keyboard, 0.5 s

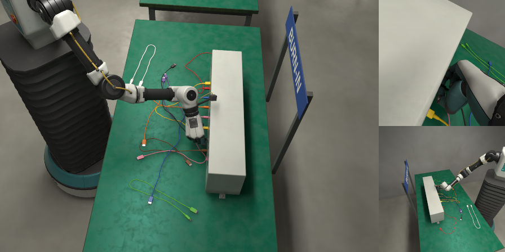R 102 1303 838, 30 95 -1, 3 -2 -100, 0, tips 16 35 107, 19 55 109, 6 46 62, -10 43 56, -22 42 51. Base. Camera 1344, 3 82 57, 100 -3 0

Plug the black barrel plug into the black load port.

> d3 r1 w1 e1 j1 x1
